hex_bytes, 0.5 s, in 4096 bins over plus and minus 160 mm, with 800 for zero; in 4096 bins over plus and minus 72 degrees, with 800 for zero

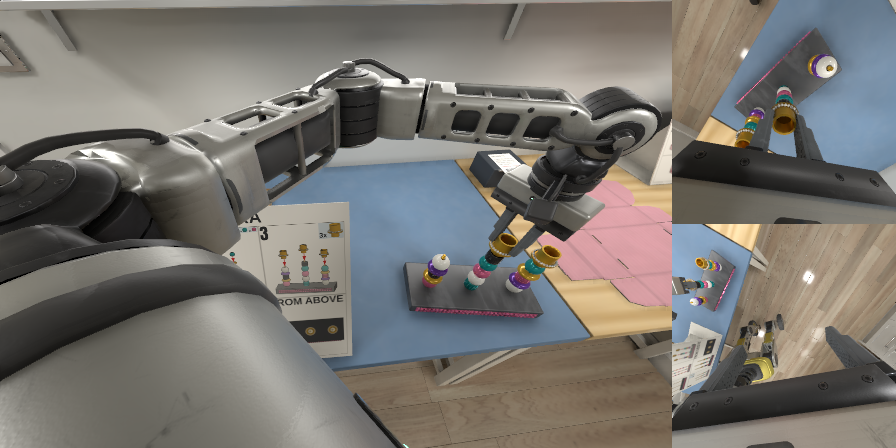R 437 -7 -76, 0 100 0, 72 0 -70, 110. L 297 331 259, 0 100 0, -53 0 85, 28. Base. Head 44 48. Camera 516, 0 74 67, 100 0 0

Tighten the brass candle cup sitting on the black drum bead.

8008008008008008000007F8803802801802BC2A1E800800800800800
